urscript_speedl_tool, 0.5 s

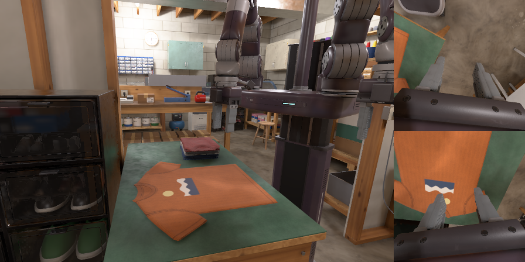R 85 139 655, -3 100 -1, 55 1 -84, 53. L 400 112 447, 1 100 0, 55 -1 -84, 53. Base. Camera 1178, 0 23 97, 100 -2 0

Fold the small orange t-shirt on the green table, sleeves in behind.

speedl(in_tool([-0.125, -0.028, 0.071, 0.03, -0.10, 0.21]), a=5) # right
rq_move(112) # right
speedl(in_tool([-0.015, -0.170, 0.087, 0.00, 0.00, 0.21]), a=5) # left
rq_move(112) # left
set_base([0.000, 0.000, 0.000])
